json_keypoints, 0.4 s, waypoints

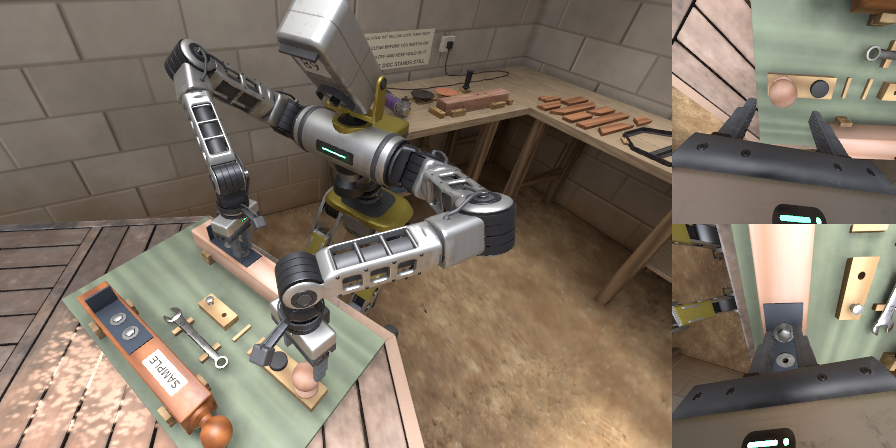R 379 -71 112, 0 0 -100, 98 21 0, 26. L 503 254 156, 0 0 -100, -17 -99 0, 74. Base. Camera 711 467 726, -60 -45 -66, -62 78 3
{"right": {"points": [378.3, -71.2, 232.4, 356.2, -75.9, 112.4, 400.9, -66.4, 112.5]}, "left": {"points": [503.3, 253.8, 275.5, 495.3, 207.5, 155.5, 511.1, 300.2, 155.6]}, "base": [0.0, 0.0, 0.000]}

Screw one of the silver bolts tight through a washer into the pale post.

{"right": {"points": [378.3, -71.3, 232.4, 363.4, -88.3, 112.4, 393.7, -54.0, 112.5]}, "left": {"points": [503.2, 253.9, 275.2, 495.2, 207.7, 155.2, 511.0, 300.4, 155.2]}, "base": [0.1, 0.0, 0.000]}
